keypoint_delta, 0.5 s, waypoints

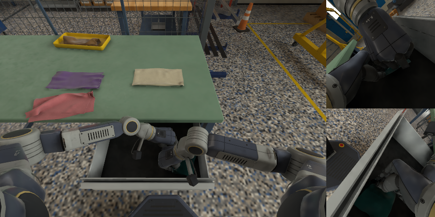R 36 636 177, 21 98 0, -98 21 0, 1, tips 14 34 125, 21 49 125, 4 50 126, -13 47 122, -28 49 109. L 34 635 264, 25 97 0, -97 25 0, 0, tips 15 -37 126, 21 -50 126, 4 -48 127, -13 -47 122, -27 -49 109. Base. Head 0 52. Camera 1374, 0 79 61, 100 0 0

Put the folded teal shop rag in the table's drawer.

R474516500504498500513498500t502515495i500495498m500496498r500500500l500500500 L476516500505499499505498499t501484495i500508497m500505498r500499500l499500500 B500500500
